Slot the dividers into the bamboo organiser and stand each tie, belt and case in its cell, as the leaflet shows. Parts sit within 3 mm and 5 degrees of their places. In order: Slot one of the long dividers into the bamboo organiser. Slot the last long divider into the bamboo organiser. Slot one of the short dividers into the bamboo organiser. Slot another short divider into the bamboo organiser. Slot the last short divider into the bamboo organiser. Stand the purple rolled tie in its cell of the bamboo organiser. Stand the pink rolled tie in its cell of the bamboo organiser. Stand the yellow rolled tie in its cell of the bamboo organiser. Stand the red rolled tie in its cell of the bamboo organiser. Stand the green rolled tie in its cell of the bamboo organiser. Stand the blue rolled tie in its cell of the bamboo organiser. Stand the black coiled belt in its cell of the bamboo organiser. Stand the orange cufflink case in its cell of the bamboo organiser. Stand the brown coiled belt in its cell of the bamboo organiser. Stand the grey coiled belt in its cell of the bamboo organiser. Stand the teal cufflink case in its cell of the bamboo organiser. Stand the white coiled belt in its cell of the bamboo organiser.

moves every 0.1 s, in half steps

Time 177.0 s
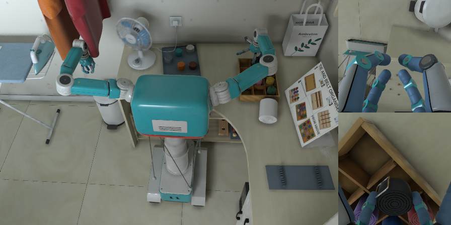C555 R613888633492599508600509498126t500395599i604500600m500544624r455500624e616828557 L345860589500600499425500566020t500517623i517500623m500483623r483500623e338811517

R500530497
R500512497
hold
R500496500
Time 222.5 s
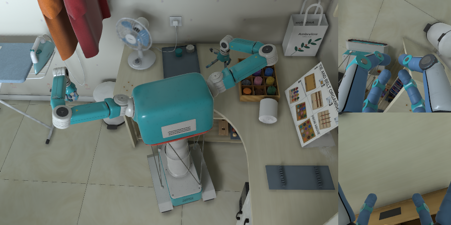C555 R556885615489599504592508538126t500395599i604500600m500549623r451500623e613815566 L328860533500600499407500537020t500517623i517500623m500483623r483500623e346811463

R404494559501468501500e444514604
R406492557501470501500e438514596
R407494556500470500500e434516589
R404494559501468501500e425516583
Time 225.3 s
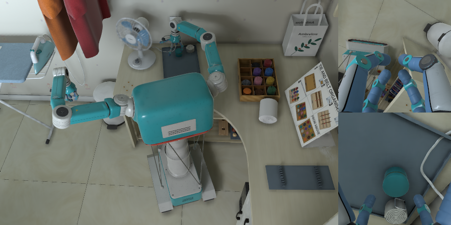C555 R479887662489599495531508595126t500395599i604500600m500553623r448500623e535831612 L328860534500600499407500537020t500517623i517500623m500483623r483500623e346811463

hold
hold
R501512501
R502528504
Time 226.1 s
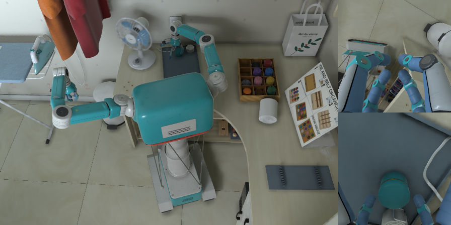C555 R479896663489599495531508595126t500395599i604500600m500553623r448500623e534836612 L328860534500600499407500537020t500517623i517500623m500483623r483500623e346811463

R501512499
hold
hold
hold
Rm500490500r510500500
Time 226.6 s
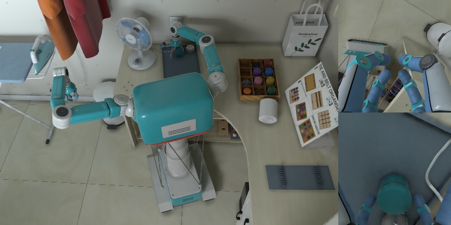C555 R480898663489599495531508595126t500395599i604500600m500553623r448500623e534837612 L328860534500600499407500537020t500517623i517500623m500483623r483500623e346811463

hold
Rm500490500r510500500
Rm500491500r508500500
Rm500491500r509500500
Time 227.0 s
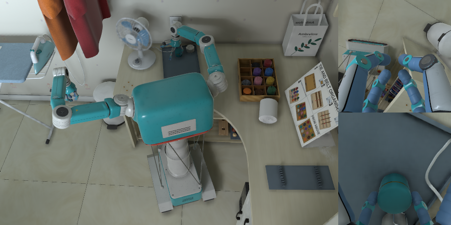C555 R480898663489599495531508595126t500395599i604500600m500544624r456500623e534837612 L328860534500600499407500537020t500517623i517500623m500483623r483500623e346811463

Rm500491499r509500499
hold
hold
hold
R506472497
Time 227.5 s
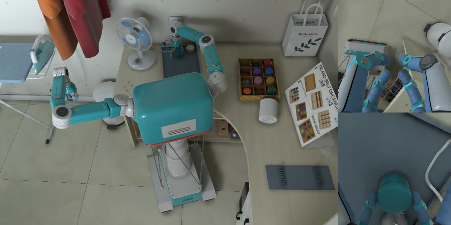C555 R480898663489599495531508595126t500395599i604500600m500542624r457500624e534837612 L328860534500600499407500537020t500517623i517500623m500483623r483500623e346811463

R517448494
R547444481500498500500
R581460469500496500500
R601472462500496500500
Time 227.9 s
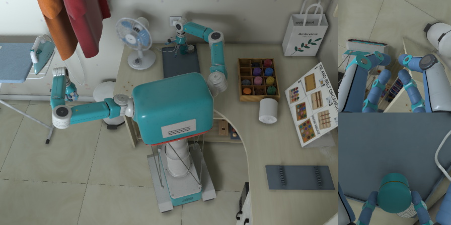C555 R492888658489599495529508595126t500395599i604500600m500542624r457500624e547830613 L328860534500600499407500537020t500517623i517500623m500483623r483500623e346811463

R602482461500496500500e615472482
R600486460499496499500
R602486461497496500500
R603486462499494501500
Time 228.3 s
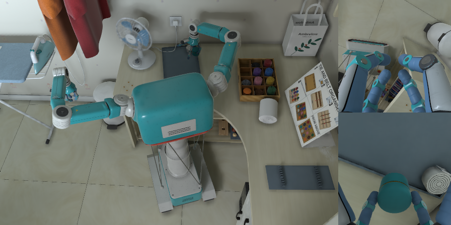C555 R514885650489599494526509596126t500395599i604500600m500542624r457500624e571825608 L328860534500600499407500537020t500517623i517500623m500483623r483500623e346811463

R602486461500494500500
R600486460
R601486462499496499500
R603486462499496499500
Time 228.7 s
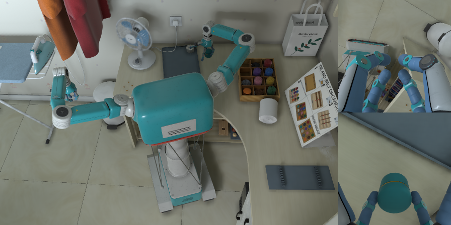C555 R536883642490599494523509597126t500395599i604500600m500542624r457500624e590822597 L328860534500600499407500537020t500517623i517500623m500483623r483500623e346811463

R602486461500496500500
R602486461500496500500
R603486462500496500500
R603488462499496499500
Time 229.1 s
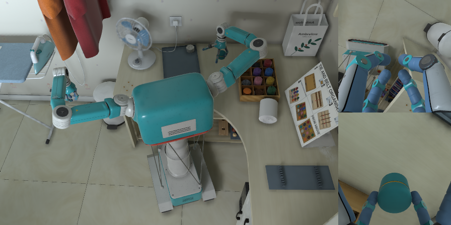C555 R558881634489599494520508598126t500395599i604500600m500542624r457500624e605819582 L328860534500600499407500537020t500517623i517500623m500483623r483500623e346811463

R602486461499494499500
R602486461
R601486462500496500500
R601488462501496499500
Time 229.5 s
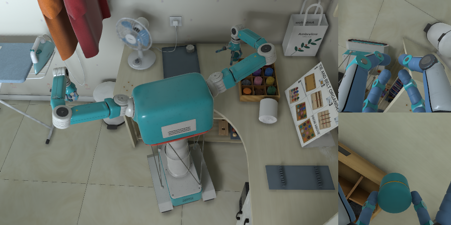C555 R577879627490599493517509598126t500395599i604500600m500542624r457500624e613816566 L328860533500600499407500537020t500517623i517500623m500483623r483500623e346811463

R596488464501496499500
R575490472
R550492481499498499500
R525494491
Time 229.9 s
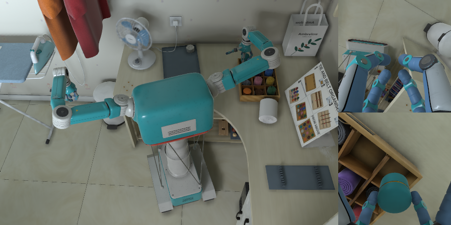C555 R594877621490599493515508599126t500395599i604500600m500542624r457500624e616813556 L328860533500600499407500537020t500517623i517500623m500483623r483500623e346811463

hold
hold
hold
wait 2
R499498501
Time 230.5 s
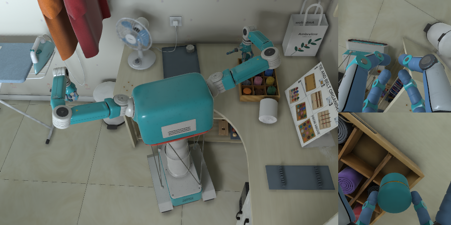C555 R594877621491599493515509599126t500395599i604500600m500542624r457500624e616813555 L328860533500600499407500537020t500517623i517500623m500483623r483500623e346811463

hold
hold
hold
R500514500
R501532501499500501500
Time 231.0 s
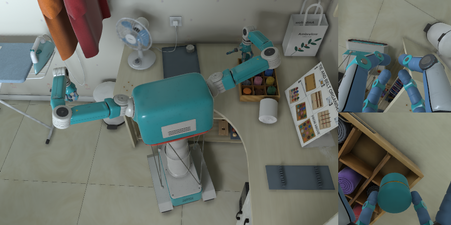C555 R594878621491599493515508599126t500395599i604500600m500542624r457500624e616813556 L328860533500600499407500537020t500517623i517500623m500483623r483500623e346811463

R501546501
R503550500
R500540500500500500500
R500526500
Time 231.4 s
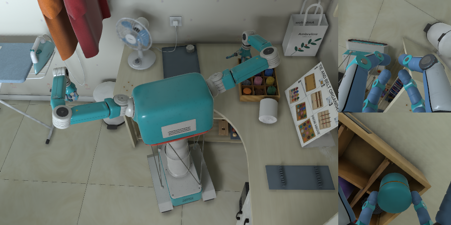C555 R594888621490599492515510598126t500395599i604500600m500542624r457500624e616815559 L328860533500600499407500537020t500517623i517500623m500483623r483500623e346811463

R500512500
hold
hold
hold
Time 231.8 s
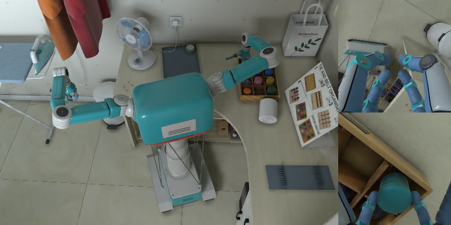C555 R594890621490599492515510598126t500395599i604500600m500542624r457500624e616815559 L328860533500600499407500537020t500517623i517500623m500483623r483500623e346811463

R501514499
R503530500
R503536500
R501528499
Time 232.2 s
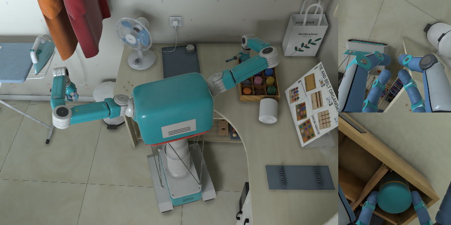C555 R594896621490599492515510598126t500395599i604500600m500542624r457500624e616816561 L328860534500600499407500537020t500517623i517500623m500483623r483500623e346811463

R500514497
R500504500
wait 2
Rm500504500r496500500
Rm500507500r493500500
Rm500510500r490500500
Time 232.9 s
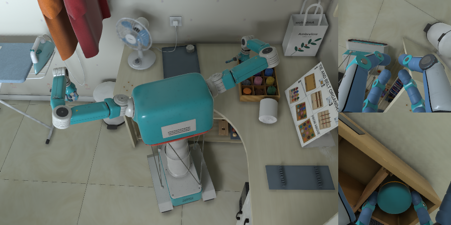C555 R594897621490599492515509598126t500395599i604500600m500543624r456500624e616817561 L328860533500600499407500537020t500517623i517500623m500483623r483500623e346811463

Rm500511499r489500499
Rm500513499r488500499
Rr488500498
hold
Rm500501499r500500499
Rr499500500
hold
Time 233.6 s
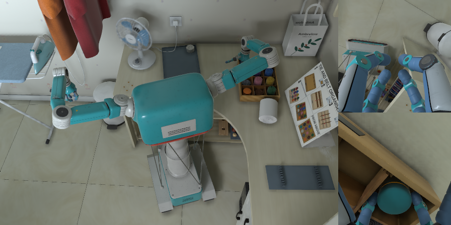C555 R594897621490599492515509598126t500395599i604500600m500544623r455500624e616817561 L328860533500600499407500537020t500517623i517500623m500483623r483500623e346811463

Rm500503499r497500500
Rm500505499r496500500
R503496503m500507500r495500500
R503484503m500508500r494500500
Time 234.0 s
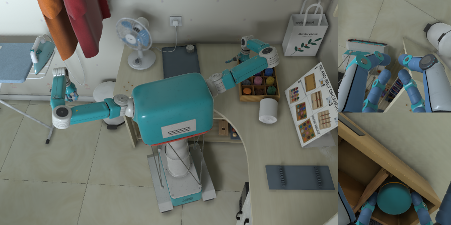C555 R594897621490599492515509598126t500395599i604500600m500544623r455500624e616817561 L328860533500600499407500537020t500517623i517500623m500483623r483500623e346811463

R503468503m500509501r493500500
R502454504m500509500
R493454504m500505500r499500499
R465460517500498500500m500497500r503500500
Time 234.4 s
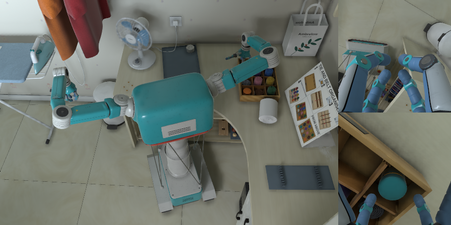C555 R593889622490599492515509598126t500395599i604500600m500552624r450500624e616815559 L328860533500600499407500537020t500517623i517500623m500483623r483500623e346811463

R436468533500496500500m500495500r504500500
R415478544500494500500m500495500r503500500e477510563
R407488547500494500500
R405492549500494500500
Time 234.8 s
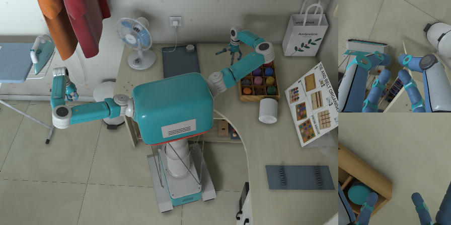C555 R577885630491599492511509599126t500395599i604500600m500547624r453500624e612817571 L328860534500600500407500537020t500517623i517500623m500483623r483500623e346811463

R405498549500496500500
R404498550501496501500
R404496547501494501500
R404496547500494500500
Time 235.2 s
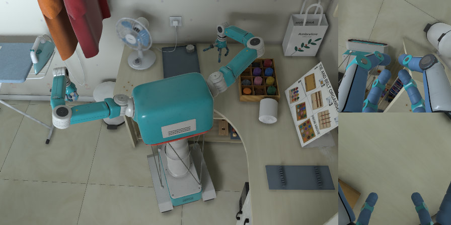C555 R554885642491599491507509599126t500395599i604500600m500547624r453500623e602821586 L328860533500600499407500537020t500517623i517500623m500483623r483500623e346811463

R405496549500494500500
R405496549501494501500
R405498549501494501500e421508558
R405496549
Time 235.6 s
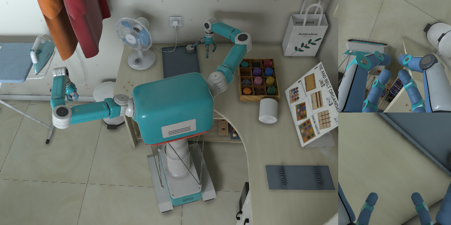C555 R534885653491599491503510600126t500395599i604500600m500547624r453500623e586824600 L328860534500600499407500537020t500517623i517500623m500483623r483500623e346811463

R405496549500496500500
R405498549500494500500
R407498547503494500500
R408502546503494500500
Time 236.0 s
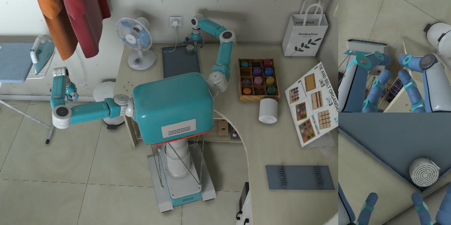C555 R513885664491599491499509600126t500395599i604500600m500547624r453500623e564827610 L328860534500600499407500537020t500517623i517500623m500483623r483500623e346811463

R414510543
R437518532500496500500
R465524517
R489516506
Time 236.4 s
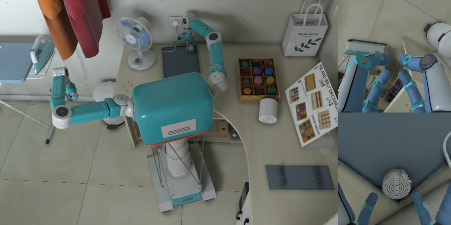C555 R502890669492599490496510599126t500395599i604500600m500547624r453500623e544832613 L328860534500600499407500537020t500517623i517500623m500483623r483500623e346811463

hold
R500496500
hold
Rm500511500r489500500
hold
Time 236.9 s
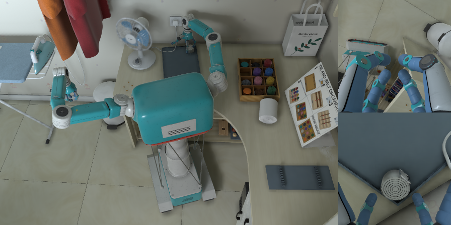C555 R502890670492599490496509599126t500395599i604500600m500552624r448500624e544832613 L328860534500600499407500537020t500517623i517500623m500483623r483500623e346811463

Rm500509499
hold
hold
hold
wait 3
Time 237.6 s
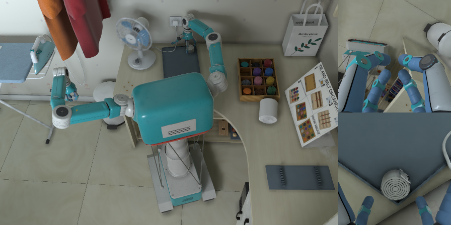C555 R502890670492599490496509599126t500395599i604500600m500558623r442500624e544832613 L328860534500600499407500537020t500517623i517500623m500483623r483500623e346811463

hold
hold
hold
R501496499
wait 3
R500512500
R499528501
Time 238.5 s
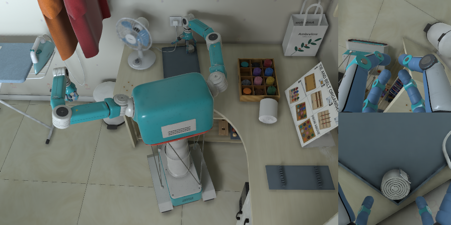C555 R502891670492599490496509600126t500395599i604500600m500558623r442500624e544833613 L328860534500600499407500537020t500517623i517500623m500483623r483500623e346811463

R500536500
R500534500
R501528499
R500520500
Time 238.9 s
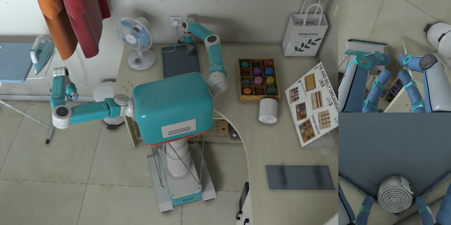C555 R502898670492599490496510599126t500395599i604500600m500558623r442500624e542837613 L328860534500600499407500537020t500517623i517500623m500483623r483500623e346811463

R500510500
hold
hold
hold
Rm500487501r513500501
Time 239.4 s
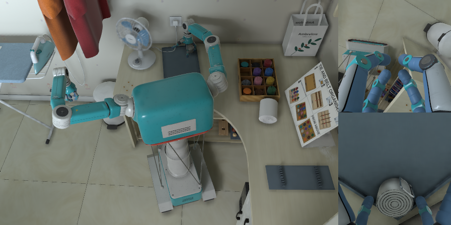C555 R502900670492599490496509599126t500395599i604500600m500558623r442500624e542838613 L328860534500600499407500537020t500517623i517500623m500483623r483500623e346811463

hold
Rm500487500r513500500
Rm500487499r513500499
Rm500487499r513500499
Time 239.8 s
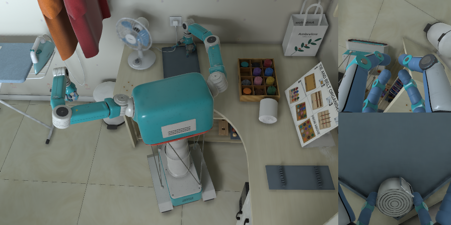C555 R502900670492599490496509599126t500395599i604500600m500545624r455500624e542838613 L328860534500600499407500537020t500517623i517500623m500483623r483500623e346811463

Rm500487499r513500499
Rr513500499
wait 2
R505470494
R516446485
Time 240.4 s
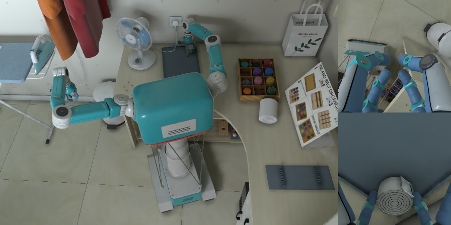C555 R502897669492599490496509599126t500395599i604500600m500545624r455500624e543837613 L328860534500600499407500537020t500517623i517500623m500483623r483500623e346811463

R544444467501502501500
R569458447501504501500
R585470435500504500500
R587478430500504500500e620466462
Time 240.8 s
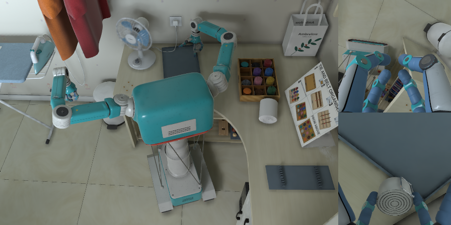C555 R515890660491599491499509600126t500395599i604500600m500545624r455500624e566829610 L328860534500600499407500537020t500517623i517500623m500483623r483500623e346811463

R588484429
R588484429499502499500
R590484430499504499500
R590484430
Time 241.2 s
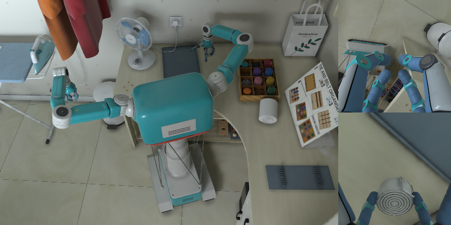C555 R536886644491599492502508600126t500395599i604500600m500545624r455500624e588824599 L328860534500600499407500537020t500517623i517500623m500483623r483500623e346811463

R590484430499504501500
R590484430
R590484430500504500500
R588486429
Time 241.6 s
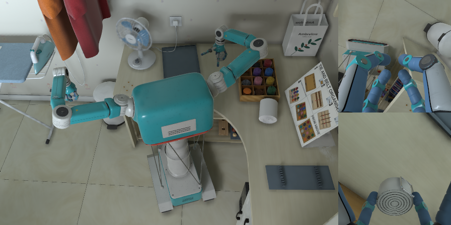C555 R555884629490599492505508600126t500395599i604500600m500545624r455500624e605819582 L328860534500600499407500537020t500517623i517500623m500483623r483500623e346811463

R588484432499504499500
R588484432
R590484430500504500500
R590486430500504500500
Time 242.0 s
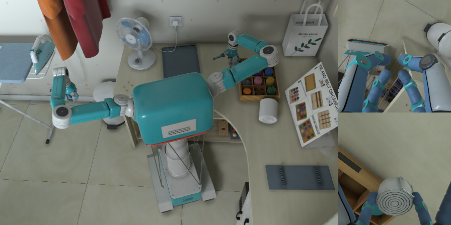C555 R574881614490599492507508599126t500395599i604500600m500545624r455500624e615814560 L328860534500600499407500537020t500517623i517500623m500483623r483500623e346811463

R588486432
R585484435499502499500e512484405
R569488447499504499500
R547490462
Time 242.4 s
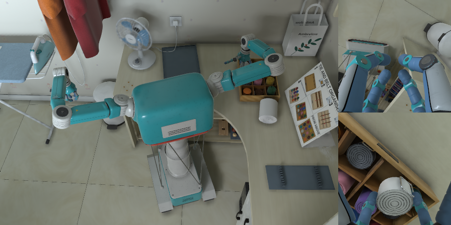C555 R590879601490599492510509599126t500395599i604500600m500545624r455500624e618810540 L328860533500600499407500537020t500517623i517500623m500483623r483500623e346811463

R523494481
R508496494 L500498500
hold
hold
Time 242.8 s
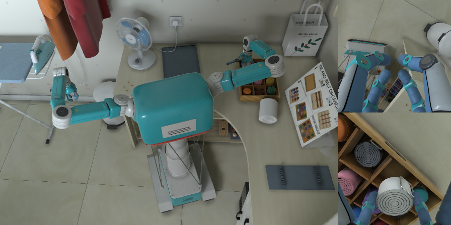C555 R592878600490599492509509599126t500395599i604500600m500545624r455500624e618809537 L328860534500600499407500537020t500517623i517500623m500483623r483500623e346811463

R500514500501500499500
R500534500
R499548499
R497552500
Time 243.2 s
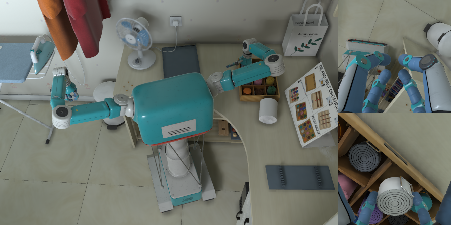C555 R592887600491599492510509599126t500395599i604500600m500545624r455500624e618809539 L328860533500600499407500537020t500517623i517500623m500483623r483500623e346811463

R499544499
R500530500
R500512500
hold
